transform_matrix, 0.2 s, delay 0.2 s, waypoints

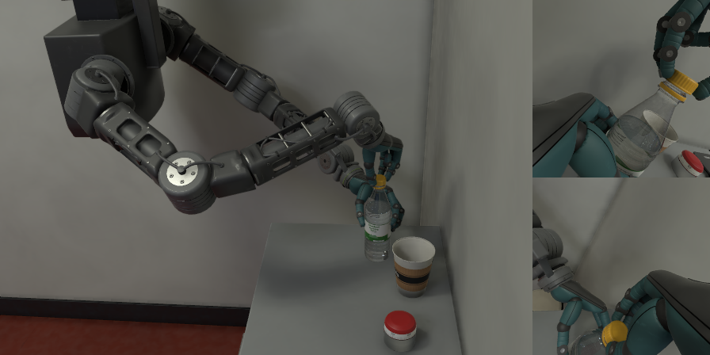R 658 -210 220, 0 -1 -100, 60 80 -1, 23, tips 16 26 124, 24 64 126, 6 64 126, -10 43 56. L 656 -210 98, 1 -91 -42, -100 0 -1, 53, tips 15 -13 124, 21 -80 125, 4 -81 125, -13 -81 122. Camera 625 -1385 914, -16 85 -50, 99 14 -8
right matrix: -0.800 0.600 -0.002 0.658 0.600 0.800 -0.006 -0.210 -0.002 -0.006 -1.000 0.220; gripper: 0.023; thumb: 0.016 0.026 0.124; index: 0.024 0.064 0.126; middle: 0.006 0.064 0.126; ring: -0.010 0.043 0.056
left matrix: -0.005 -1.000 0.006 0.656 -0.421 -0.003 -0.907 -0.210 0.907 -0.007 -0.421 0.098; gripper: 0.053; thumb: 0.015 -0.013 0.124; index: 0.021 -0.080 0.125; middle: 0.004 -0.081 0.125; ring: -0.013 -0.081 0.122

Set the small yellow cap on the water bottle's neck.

right matrix: -0.189 0.982 -0.003 0.657 0.982 0.189 -0.007 -0.210 -0.007 -0.005 -1.000 0.219; gripper: 0.009; thumb: 0.018 0.049 0.117; index: 0.022 0.053 0.122; middle: 0.006 0.053 0.121
left matrix: -0.005 -1.000 0.010 0.657 -0.433 -0.007 -0.901 -0.209 0.901 -0.009 -0.433 0.098; gripper: 0.038; thumb: 0.016 -0.037 0.121; index: 0.021 -0.067 0.124; middle: 0.004 -0.074 0.124; ring: -0.013 -0.077 0.121
